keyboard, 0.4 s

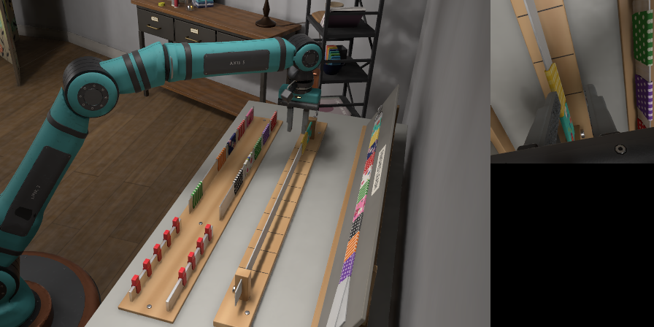R 165 702 1323, 0 100 0, -96 0 29, 30. Camera 799, 1 53 85, 100 -2 0

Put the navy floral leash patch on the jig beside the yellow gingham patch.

> a87 r3 w11
